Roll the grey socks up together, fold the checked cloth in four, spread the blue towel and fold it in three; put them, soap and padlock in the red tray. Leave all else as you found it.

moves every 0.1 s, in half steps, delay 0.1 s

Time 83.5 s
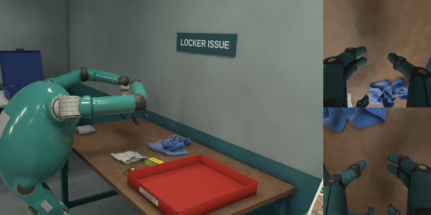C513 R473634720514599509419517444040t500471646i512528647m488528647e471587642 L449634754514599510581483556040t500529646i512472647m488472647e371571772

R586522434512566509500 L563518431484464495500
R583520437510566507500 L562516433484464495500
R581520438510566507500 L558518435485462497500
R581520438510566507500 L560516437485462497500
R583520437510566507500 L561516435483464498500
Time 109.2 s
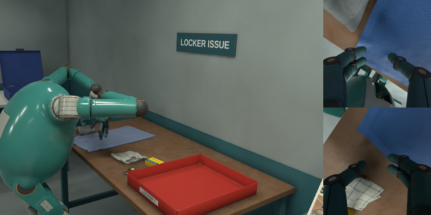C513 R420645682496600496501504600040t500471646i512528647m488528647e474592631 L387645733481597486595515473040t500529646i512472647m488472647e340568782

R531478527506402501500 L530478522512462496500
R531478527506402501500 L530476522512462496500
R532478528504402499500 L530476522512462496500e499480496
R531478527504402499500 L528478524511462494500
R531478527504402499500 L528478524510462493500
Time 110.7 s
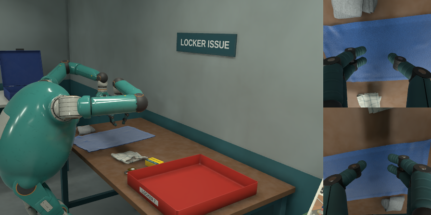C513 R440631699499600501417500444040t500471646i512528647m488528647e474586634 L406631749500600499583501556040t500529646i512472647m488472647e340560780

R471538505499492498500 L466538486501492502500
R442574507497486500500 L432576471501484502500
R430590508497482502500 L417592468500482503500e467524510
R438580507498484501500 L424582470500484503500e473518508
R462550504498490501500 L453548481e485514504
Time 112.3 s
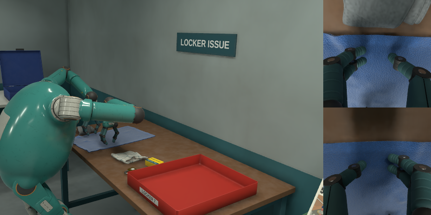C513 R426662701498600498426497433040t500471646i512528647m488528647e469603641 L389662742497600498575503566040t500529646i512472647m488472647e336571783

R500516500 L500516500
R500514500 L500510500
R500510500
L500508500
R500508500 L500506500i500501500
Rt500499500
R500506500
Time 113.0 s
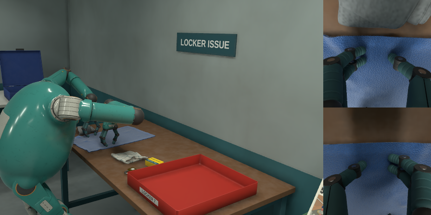C513 R426664701498600499426498433040t500471645i512528647m488528647e469605641 L389664742498600499575502567040t500529645i512472646m488472647e337573784

L500504500
Rt500504500i500495500m500495500 Lt500495500i500505500m500505500
R501506502 L502506503498500501500
R502506503t500504500i500495500m500495500 L504506505t500495500i500505500m500505500
R505506504t500504500i500495500m500495500 L502504503t500495500i500505500m500505500
R505506504t500504500i500495500m500495500 L502506503t500495500i500505500m500505500
R505506504t500504500m500495500 L504506505t500495500i500505500m500505500
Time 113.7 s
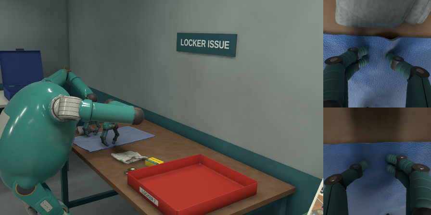C513 R427664702498600499426498433031t500475645i512523646m488523646e469605641 L389664742498600498575503567030t500524645i512477646m488477646e337573784

R505506504t500504500i500496500m500495500 L504506505t500496500i500505500m500505500
R505506504t500504500i500496500m500495500 L504506505t500496500i500505500m500505500
R505506504i500496500m500495500 L504506505t500496500i500504500m500504500
R505506504t500503500i500496500m500495500 L504506505t500496500i500504500m500504500
R505508504t500503500i500496500m500495500 L504506505t500496500i500504500m500504500
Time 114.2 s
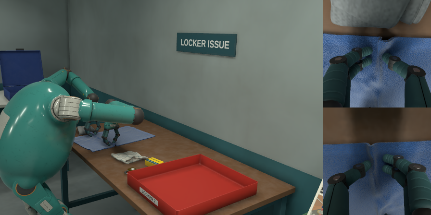C513 R428664703498600499426498433019t500481645i512518646m488516646e469605641 L391664743498600498575503567017t500517645i512484646m488484646e338573784

R505506504t500503501i500496500m500496500 L504506505i500504500m500504500
R505506504t500503501i500496501m500496500 L504506505t500497500i500504500m500504500
R505508504t500503501m500496501 L505506504t500497500i500504500m500504500
R505508504t500504500i500496500m500496500 L505506504t500497501i500505500m500505500
R505508504t500504500i500495500m500495500 L505506506t500496501i500505500m500505500
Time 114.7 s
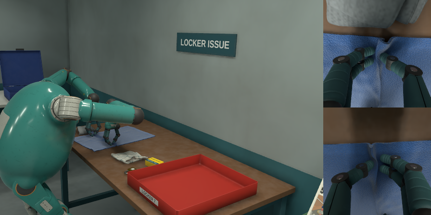C513 R429664704498600499426498433009t500486645i512513647m488511647e469605642 L392664744498600498575503567009t500513645i512488647m488487647e338573784

R505508504t500505500i500494500m500494500 Lt500496500i500506500m500506500
Ri500494500m500499500 Lt500495499i500502499m500507499
Rt500500499i500493499m500499499 L502508503t500493497i500507497m500507497
Rt500502499i500497499m500496499 Lt500481491i500517493m500516493
Rt500514494i500489495m500487495 Lt500471483i500525488m500523488
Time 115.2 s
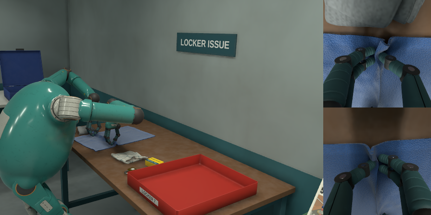C513 R429664704498600499426498433005t500488646i512510648m488510647e469605642 L392664745498600498575503567005t500511646i512489647m488489647e338573784

Rt500525487i500481490m500478490 Lt500470481i500527486m500525487
Rt500531480i500476486m500473485
hold
R504502502t500529481m500475486 L502502503
R524472522i500478488 L524472525
R551438547499500498500t500529482 L551438547502500499500
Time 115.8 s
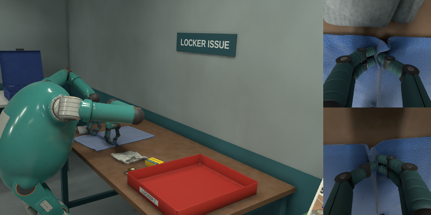C513 R430664704498600499426498433000t500491644i512506645m488507646e469605642 L393664745498600498575503567000t500509645i512491647m488492646e338573784

R564416557500500497500 L564416557
R564412557502500496500t500528482 L564412557502500496500
R563412555505500494500 L563412555505500494500e510466490
R561410557507500490500 L563410555507498490500
R559412553509500486500 L561412554509498486500
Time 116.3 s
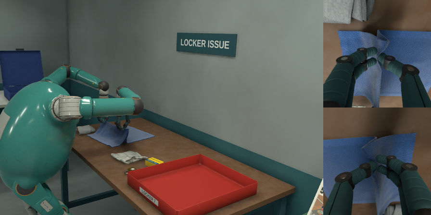C513 R445643719501600500426501433000t500492644i512506645m488507646e467591648 L408643759501600500574499567000t500509645i512492646m488492646e340566782

R557416552512500483500 L557416552512500483500t500470481
R552444548512500483500 L551444547512500483500
R546480543512500483500 L546480540511500484500
R537530535511500484500 L538528534511500484500
R532564528511500484500 L533564530511500484500e509522505
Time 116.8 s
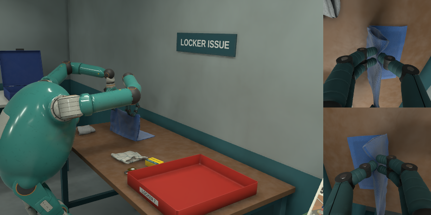C513 R460626732515598510427517434000t500492644i512506645m488507646e463581654 L423626773515598510573483566000t500509645i512492646m488492646e342562780

R533580530511500484500 L533582530511500484500e513530507
R537578535512500483500 L538578534512500483500e516530508
R542576538513500480500e491534512 L542576538513500480500
R544572542514500479500 L547572542514500479500
R547562545515500481500 L547564542513500480500
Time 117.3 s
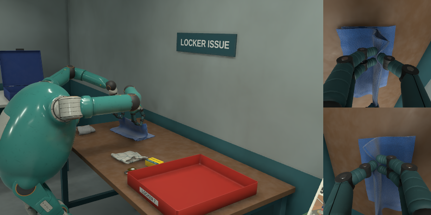C513 R471646741529594519431535436000t500492644i512506645m488507646e462591657 L434645782529594520569465563000t500508645i512493646m488493646e346569782

R544570542511500484500 L546568540511500484500
R544558542510500487500 L547558542511500484500
R542552538509500488500m500476487 L542552538507500487500t500471481i500523487m500522488
R528532524507500492500t500520488i500485492m500483491 L527532525504500492500t500479487i500516491m500516491
Rt500503497i500501498m500499498 L510512510t500497496i500501497m500500497
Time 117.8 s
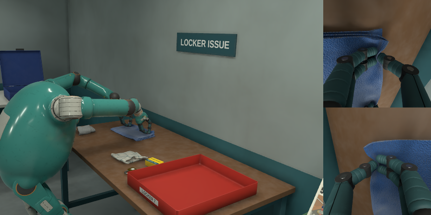C513 R484661753543586528437551441000t500492644i512506645m488507646e455600663 L447661794543586529563449559000t500508645i512493646m488493646e354580781

R503508500t500488501i500513501m500512501 Lt500511500i500488500m500488500
Rt500485502i500515501m500515501 Lt500514501i500485501m500486501
Rt500485502i500516502m500517502 Lt500514502i500483503m500485503
Rt500494501i500515503m500517503 Lt500506501i500484503m500486503
Rt500499500i500514503m500516503 Li500484504m500487503
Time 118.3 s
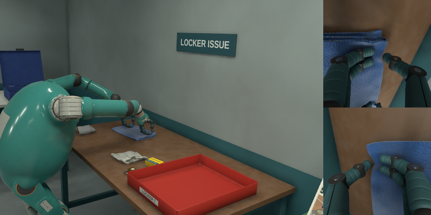C513 R485661755544585530439553442018t500478645i512514644m488513644e454601664 L448662795544585530562447558018t500521645i512487644m488485645e355581781

R498508497497500502500i500513503m500516503 L494508499498498504500i500484504m500487503
R496486495492502509500t500501500i500513503m500516503 L493486498492498516500t500499500i500484504m500488503
R490462490485502519500t500497500i500517502m500519502 L490460493482500529500t500503500i500480503m500484502
R471452475485500524500t500494500i500518501m500520501 L471450472479502529500t500506500i500479501m500482501
R446452453487500523500t500494500i500507500m500511500 L448452449483502523500t500506500i500489500m500492500
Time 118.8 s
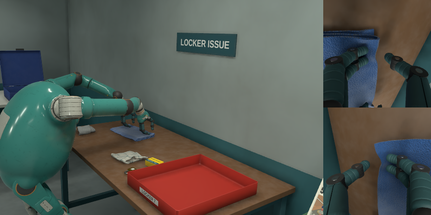C513 R484658753538589525435545439034t500477645i512528647m488528647e453598666 L447658795535591525566458562034t500523645i512472648m488473647e357579780

R428464432486500521500i500497499m500497500e542474456 L425464432487500520500i500504499m500503499
R415472422486500521500i500492499m500491500 L413472423491500517500i500510499m500507499
R408478417486500521500m500491500 L406478421489500516500m500507499e446464506
R411482417485500519500 L409480421489500516500
R442486444488500514500i500498500 L440486448i500502500m500502500
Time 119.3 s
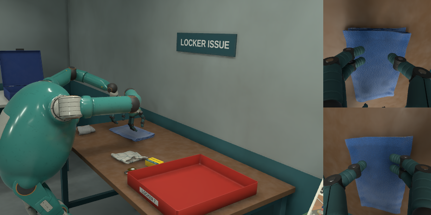C513 R464648736520597514428525435042t500471645i512530646m488531647e463592654 L427649777519597513572478565042t500529645i512470647m488470647e347570782

R479496479 L477496480
hold
hold
R500504500 L502504499
R499530498503500500500 L502530499
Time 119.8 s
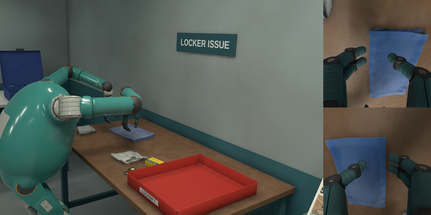C513 R457647729514599509427517434040t500471645i512528646m488529647e465592651 L420647770515598510573482566040t500529645i512472647m488472646e342567782

R502562496504500499500 L506562501503500500500
R505572496504502499500 L507572500
R504562499506502501500 L506562498503500500500
R500544500 L503544500
R499528498 L500526500
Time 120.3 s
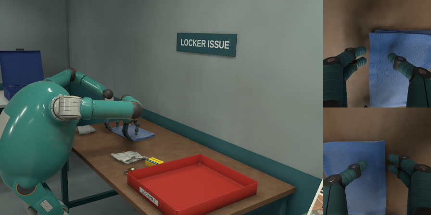C513 R458660728514598512426519435040t500471645i512528646m488529647e466600649 L421660770514598512573482566040t500529645i512472647m488472646e347574782

R499516498 L500514500
R500512500 L500510500
L500512500
L500510500
R501508502i500502501 L501508502
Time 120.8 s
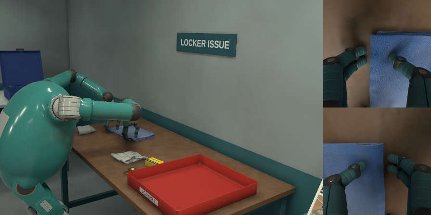C513 R457663728514598513426519435039t500471645i512527646m488527646e465602649 L421664769514598512573481566039t500529645i512473646m488473646e348576782

Lm500498501
L501506502
Rt500504500i500498501m500498501 Lt500497500i500502501m500501501
R502508503500500497500t500505500i500496501m500496501 L502506503503500498500t500495500i500504501m500504501
R505506504502500496500t500505500 L504506505505500496500
R505506504504500495500t500505500i500495500m500495500 L504506505504500495500t500495500i500505500m500504500
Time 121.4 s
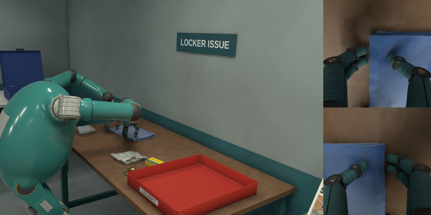C513 R457663729515598513427520435033t500474646i512524646m488524646e465602649 L421663770515598513573480565034t500527645i512475646m488475646e348576782

R505506504505500494500t500505500i500495500m500495500 L504506505504500495500t500495500i500505500m500505500
R505508504505500494500t500505500i500495500m500495500 L505506506506500495500t500495500i500505500
R507508502506500495500t500505500i500496500m500496500 L504506505506500495500t500495500i500504500m500504500
R507506502505500494500t500505500i500496501m500496501 L504506505505500494500t500495500i500504500m500504500
R505506504507500492500t500505500i500496501m500496501 L504508505507500492500t500495500i500504501
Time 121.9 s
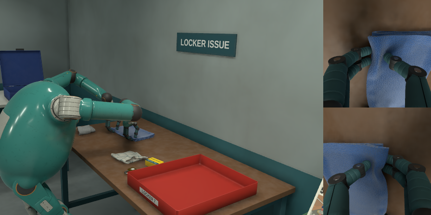C513 R459664729520596518428527436019t500480646i512517646m488517646e466602648 L422664771519597517572474564021t500520645i512483646m488482646e347576783

R505508504508500491500t500506500i500496501m500496501 L504508505508498491500t500495500i500504501m500503501
R505508504510500490500t500506500i500495500m500495500 L504506505510500490500t500495500i500504501m500503501
R507508502510500487500t500507499i500495500m500495500 L504508505510500487500t500495500i500504501m500503501
R505508504510500487500t500502499i500495500m500494500 L502508506510500487500t500494500i500505500m500504501
R504508502507502492500i500494500m500494500 L501508504508500491500t500494499i500505500m500504500
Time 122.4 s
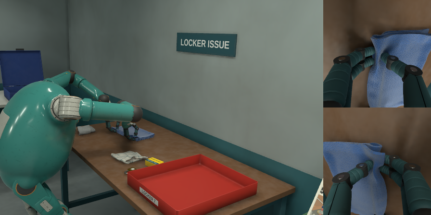C513 R460664730529592526431539439009t500485646i512511647m488512647e467603646 L423664771529592525569462562010t500515646i512489647m488488646e346577783

Ri500494499m500494499 Lt500498499i500506500m500505500
Ri500494499m500493499 L501506504t500499499m500505500
R503508500i500494499m500493499 Li500500499m500505500
Rt500503499i500494499 Lm500506500
Rt500503499i500493499m500493499 Lm500506500
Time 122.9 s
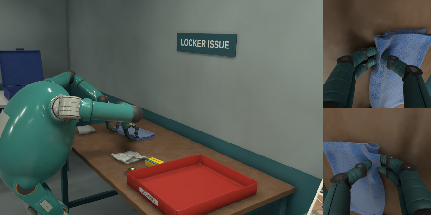C513 R460664731531591528432542440008t500482647i512507647m488506648e467604645 L423664772531591528568458561008t500517647i512492647m488492647e345578783

Rt500508497i500495497m500494497 Lm500507499
Rt500521491i500486493m500485492 Lt500491497i500504499m500505497
Rt500532483i500478487m500477486 Lt500479490i500513494m500514492
Rt500533481i500477486m500475485 Lt500469483i500521490m500522487
Lt500467480i500523488m500524486
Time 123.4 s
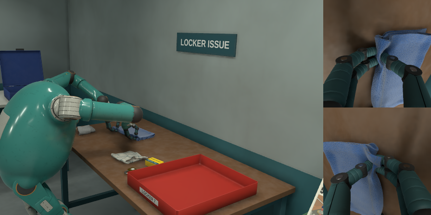C513 R460664731531591528432542440002t500484645i512503646m488503646e467604645 L424664772532591528568458560002t500514646i512493645m488496646e345578783

Lt500469481m500523486
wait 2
R506470498 L503468500
R510434500 L507432502
R513412500 L510412503
R510420500 L508420501
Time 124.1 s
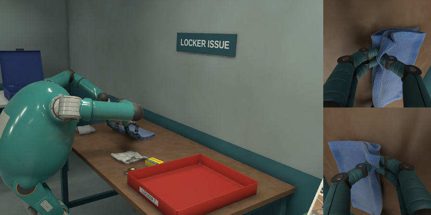C513 R461657731531591528432542440001t500485645i512502646m488504647e468600645 L425657772531591528568458561000t500512645i512496644m488497646e343574783

R507448500 L506450501
L501484502
hold
hold
hold
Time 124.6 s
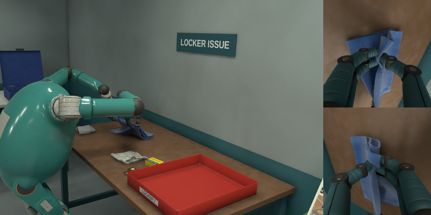C513 R462646731531591528432542440001t500485645i512502645m488504647e469594645 L426646772531591528568458561000t500512645i512496644m488497646e342570783

hold
R490526493 L488526491e504502499
R482550486 L479550483
R478558481 L478558481
R481552485 L479552483
R482552483 L479550483
